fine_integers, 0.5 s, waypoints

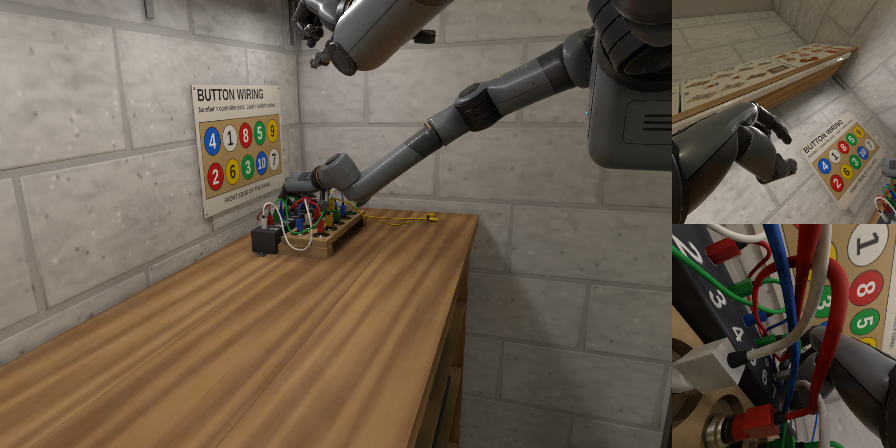R 810 -261 929, 39 -53 -75, 92 14 37, 0, tips 10 38 107, 25 56 111, 6 45 64, -14 43 56. L 536 124 1294, 71 -41 -57, -49 29 -82, 12, tips 17 -27 123, 25 -66 125, 6 -43 74, -13 -40 66. Base. Camera 152 840 1226, 42 -87 -27, -90 -43 -2
80993,-26081,92903,16932,17464,-1553,0,1019,3759,10721,2469,5605,11130,560,4482,6352,-1361,4332,5604,53643,12428,129394,-12109,21077,-11004,1167,1692,-2670,12333,2526,-6628,12504,560,-4347,7448,-1311,-4022,6632,0,0,0

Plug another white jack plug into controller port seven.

80888,-25322,91246,16904,17577,-1434,54,1949,5119,9993,2372,4023,9982,560,4484,6344,-1350,4338,5601,53863,12482,129297,-12125,21089,-11004,1213,1626,-2674,12333,2534,-6637,12508,560,-4348,7457,-1330,-4020,6642,2,0,3
